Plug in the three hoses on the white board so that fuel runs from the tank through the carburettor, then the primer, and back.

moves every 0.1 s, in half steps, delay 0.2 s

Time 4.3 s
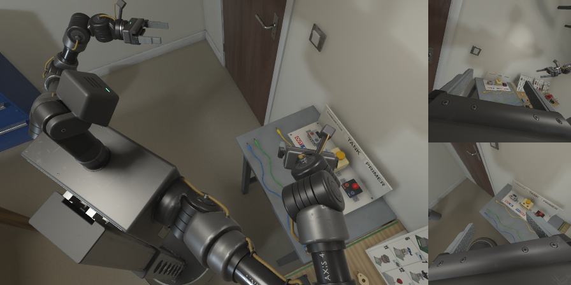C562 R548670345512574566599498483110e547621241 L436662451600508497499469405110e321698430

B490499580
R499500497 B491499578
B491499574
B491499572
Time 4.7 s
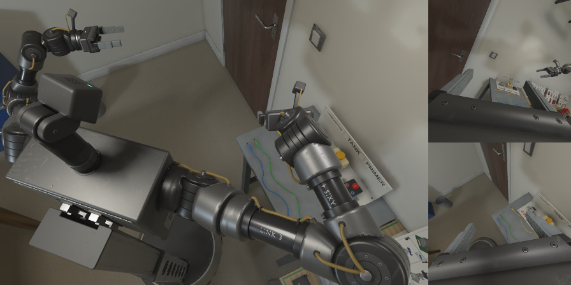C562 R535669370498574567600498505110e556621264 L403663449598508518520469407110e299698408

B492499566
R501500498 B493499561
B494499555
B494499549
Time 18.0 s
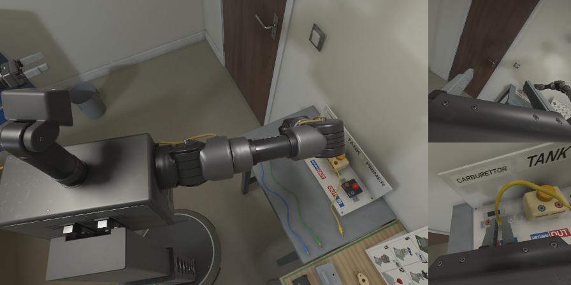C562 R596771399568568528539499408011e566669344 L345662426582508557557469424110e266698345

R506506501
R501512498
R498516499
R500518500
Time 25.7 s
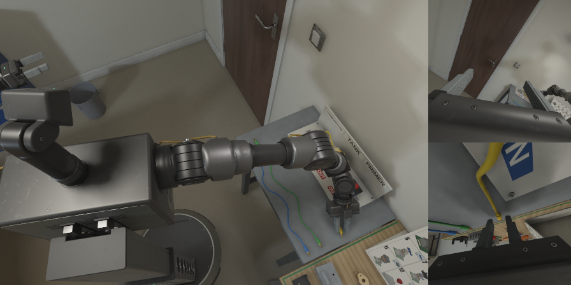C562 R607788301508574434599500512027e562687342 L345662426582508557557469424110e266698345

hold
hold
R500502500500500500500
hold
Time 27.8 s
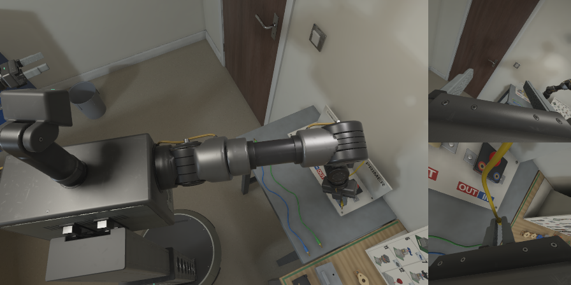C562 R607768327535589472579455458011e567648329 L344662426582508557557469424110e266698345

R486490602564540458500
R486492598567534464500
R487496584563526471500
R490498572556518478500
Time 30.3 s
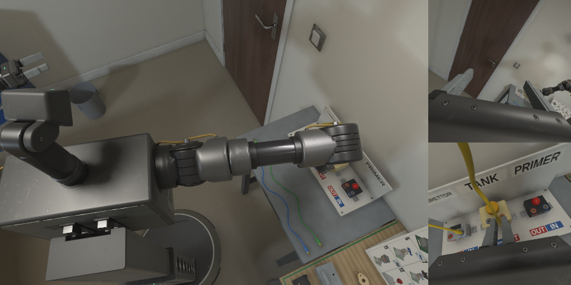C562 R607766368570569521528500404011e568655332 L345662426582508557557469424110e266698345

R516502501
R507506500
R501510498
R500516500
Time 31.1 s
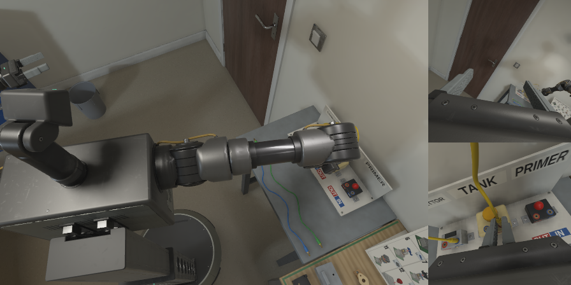C562 R612769369570568521528501404011e568658334 L344662426582508557557469424110e266698345

hold
hold
hold
hold
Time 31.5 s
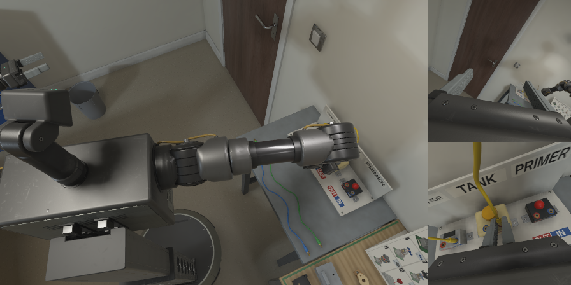C562 R612770369570568521528501404011e568659334 L344663426582508557557469424110e266698345

hold
R500508500
R500514500
R500520500
R500526500
R502526501
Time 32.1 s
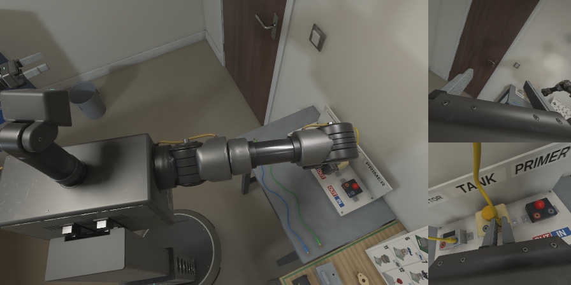C562 R612771369570568521528501404011e568659335 L344662426582508557557469424110e266698345

R502524501
hold
R500516500
R500510500
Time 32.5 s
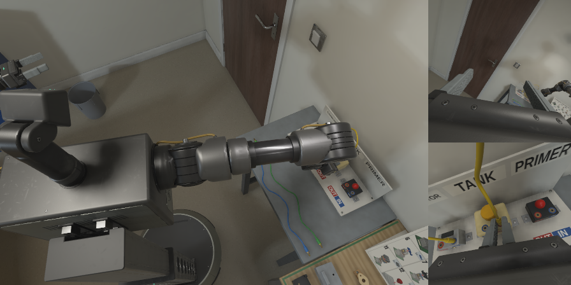C562 R612772369571567522528501404011e567661336 L344663426582508557557469424110e266698345

R500504500
R500500500
R500496500
hold
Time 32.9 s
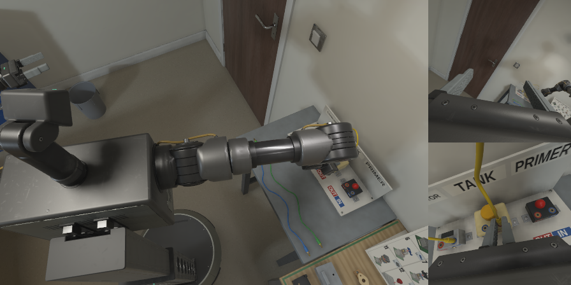C562 R612772369570568521528501404011e567660335 L344663426582508557557469424110e266698345

hold
hold
hold
R500496500501500498515
hold
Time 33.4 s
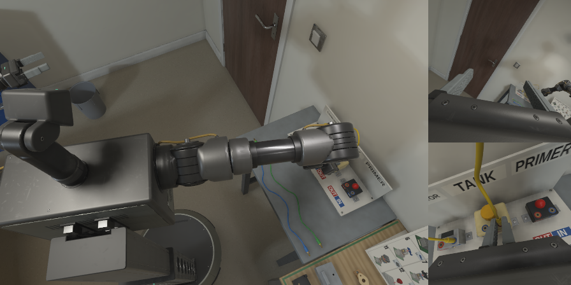C562 R612772369569569521528501404011e567660335 L345662426582508557557469424110e266698345

hold
hold
R496500500
R494498499
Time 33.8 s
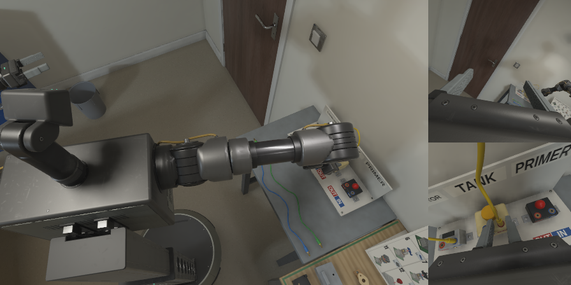C562 R612771369570568521528501404026e568659335 L344662426582508557557469424110e266698345

R486486496
R475474491
R462462486497498501500e501464468
R452456479494498501500
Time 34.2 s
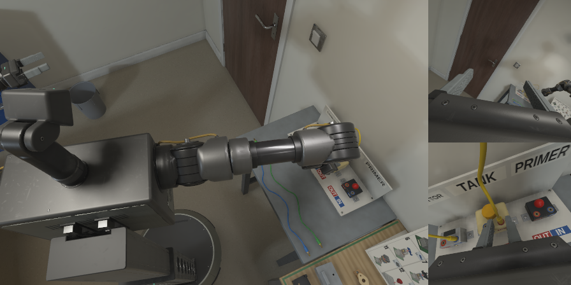C562 R610770368570568521528501404026e568658334 L345662426582508557557469424110e266698345

R450460466482494506500
R456472449464486508500
R465490431446474515500
R470504413431464523500
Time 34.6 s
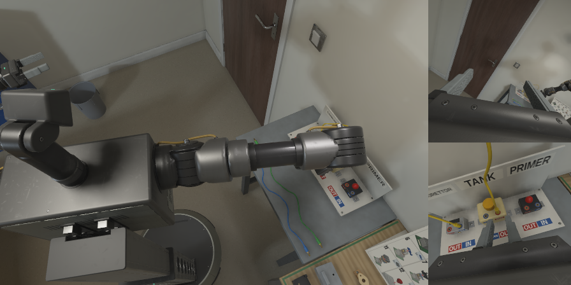C562 R601762363568572518531494405026e568651328 L344662426582508557557469424110e266698345

R470514397424454530500
R473516389429448534500
R473518384436444535500
R473518384442442532500e498486496
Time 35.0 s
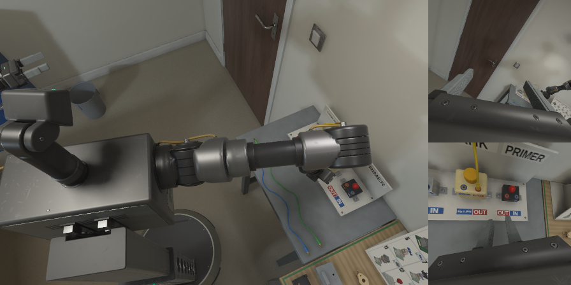C562 R594763343550586495562460433026e567643325 L345662426582508557557469424110e266698345

R474520387444440529500
R476520388446438525500
R476520391445440524500
R474520394442442525500
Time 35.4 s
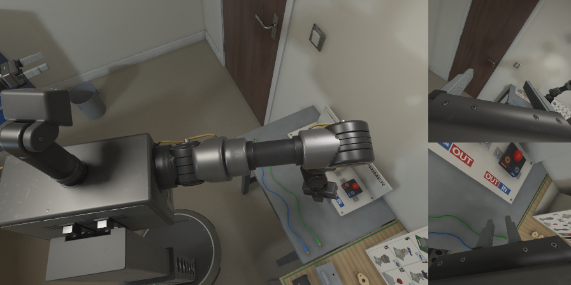C562 R589767320538590479589458482026e566641326 L345662426582508557557469424110e266698345

R475524404442448525500
R480530415444454526500
R485534434449462525500
R490538451459472524500
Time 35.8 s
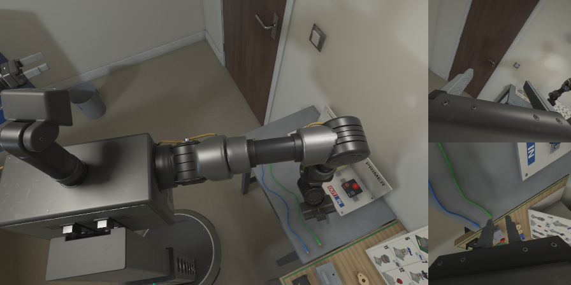C562 R584772301534584458593477529026e567650331 L344662426582508557557469424110e266698345

R493536470469482519500
R496530483481490512500
R497520493490494508500
R498512499
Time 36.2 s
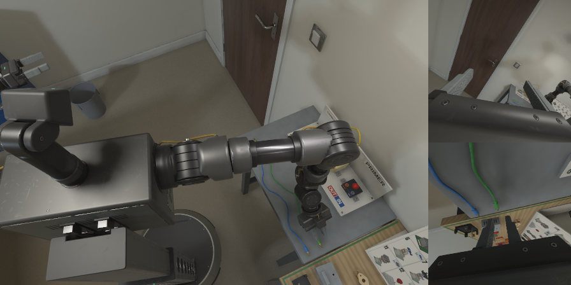C562 R582778294531578445589497546026e567660335 L345662426582508557557469424110e266698345

hold
R500502500
hold
hold
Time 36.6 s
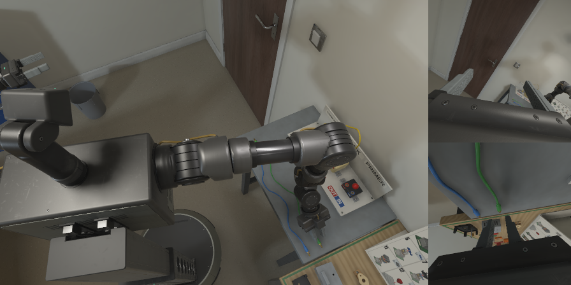C562 R582780293530577444588500547026e567664336 L345662426582508557557469424110e266698345

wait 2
R501504498498502499500
R502510497498504499500
R505522492500506500500
R510532487500508500500
R507540488500508500500
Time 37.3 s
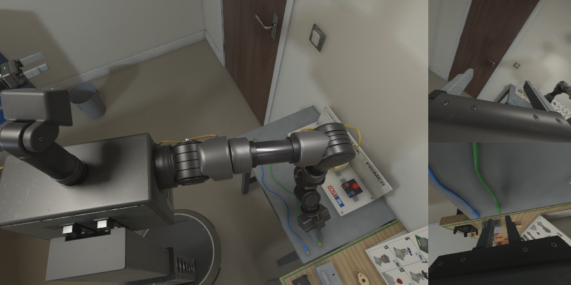C562 R582781293530576443589500546026e567666337 L344662426582508557557469424110e266698345

R504540493500506500500
R501530498
R500516500500500500475
hold
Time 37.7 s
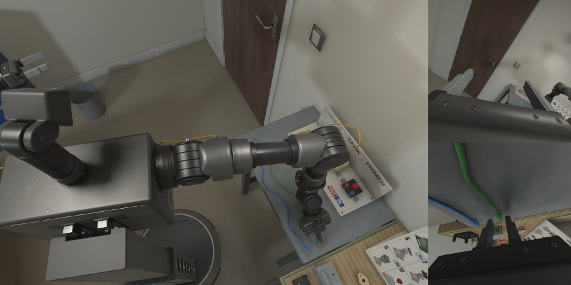C562 R584788291527576441591500541026e566673338 L345662426582508557557469424110e266698345

hold
hold
hold
hold
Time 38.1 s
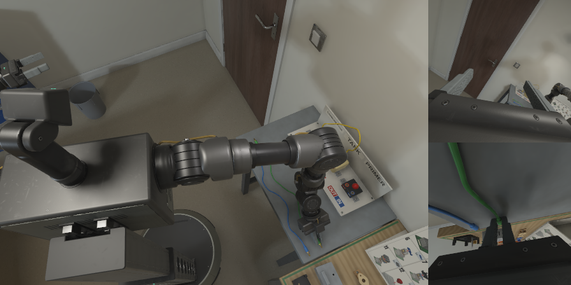C562 R584790291527576441591500541011e566675338 L344663426582508557557469424110e266698345

hold
R503502499
R503498499
R503486499504502498500
R502474501506504494500
R506462509516512486500
R511456521528520478500
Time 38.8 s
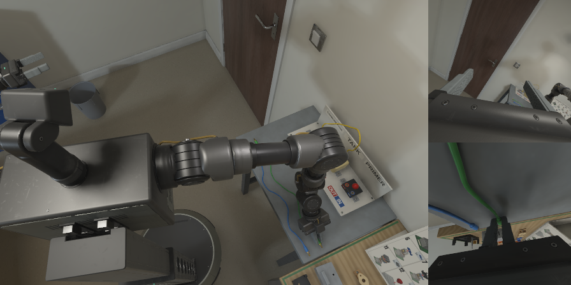C562 R584789291527577442591499541011e566672338 L345662426582508557557469424110e266698345

R521454539542532470500
R529458556552542466500
R536468570558550468500e500430477
R543478579560554469500e499446476
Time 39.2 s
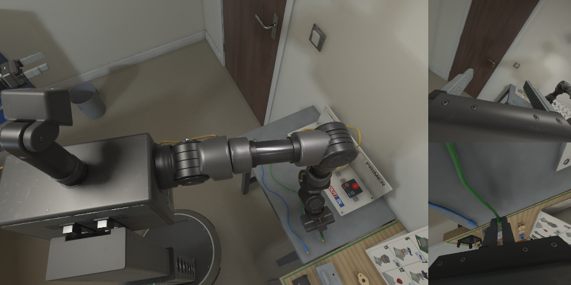C562 R586781295531582452594480527011e567662335 L345662426582508557557469424110e266698345

R543486581556558471500e499470478
R545488582552558469500
R542492580551558468500
R540492579552558466500
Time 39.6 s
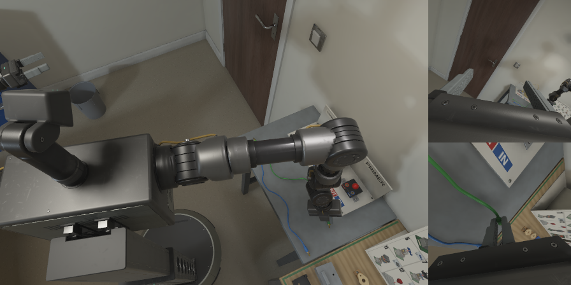C562 R594776310537589473588458479011e567650331 L345663426582508557557469424110e266698345

R538490578557556462500
R536490574559552462500
R531492571562544461500
R528494565562538465500
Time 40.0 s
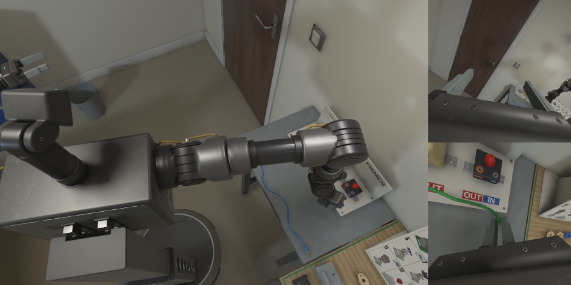C562 R602774326550586488560456433011e567650330 L345662426582508557557469424110e266698345

R523496557557528472500
R521498549550522480500
R516498538539514487500
R512498529527508491500
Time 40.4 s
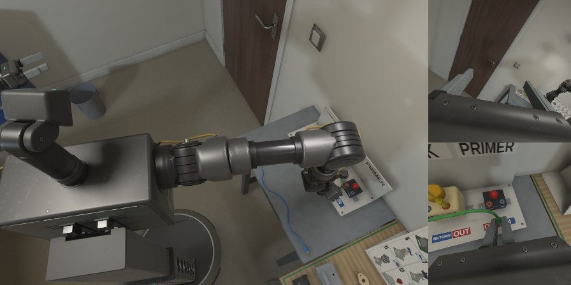C562 R608773339568573506529481406011e568655331 L345662426582508557557469424110e266698345

R507500519515504495500
R504500512508502498500
hold
hold
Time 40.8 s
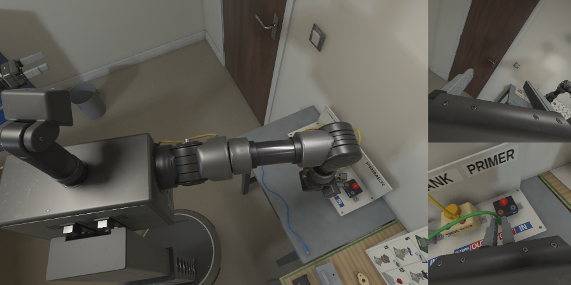C562 R611773346574566515521499402011e568659333 L345662426582508557557469424110e266698345

hold
hold
hold
hold
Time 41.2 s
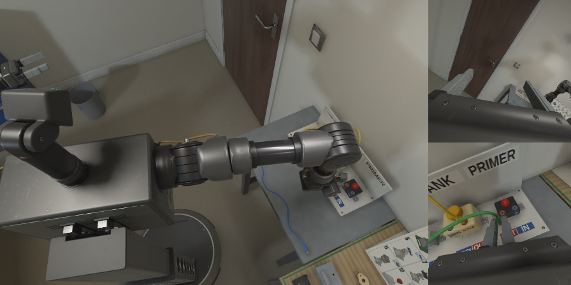C562 R611773346574566516521500402011e568659333 L345662426582508557557469424110e266698345

hold
R503500499
R509502501
R521504501
R532506501501500498500
R539506501
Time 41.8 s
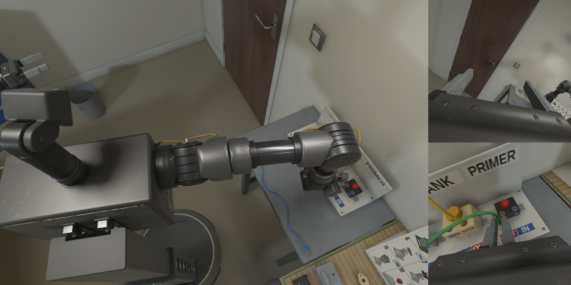C562 R613773346574566516521500402011e568660333 L345662426582508557557469424110e266698345

R538506500503500499500
R528504501
R514504500
R504506500
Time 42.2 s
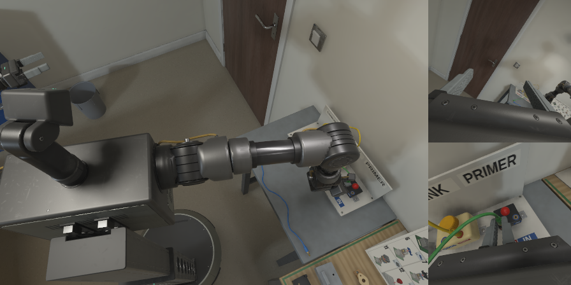C562 R620774346574565517521501402011e568662334 L345662426582508557557469424110e266698345

R501510498
R500516500
R500518500
R500514500
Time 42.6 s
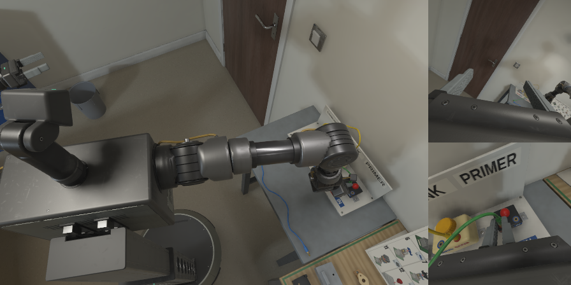C562 R621777346574565517521501402011e567664335 L345662426582508557557469424110e266698345

R500512500
hold
hold
hold
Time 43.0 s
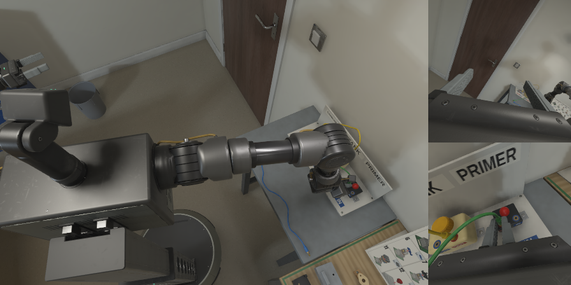C562 R621778346575564517521501402011e567666336 L344663426582508557557469424110e266698345

hold
R500510500
R500514500
R500520500
R500526500
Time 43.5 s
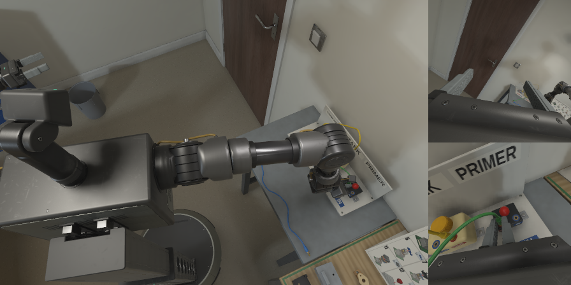C562 R621778346575564517521501402011e567667336 L344663426582508557557469424110e266698345

R500528500
hold
hold
R500516500
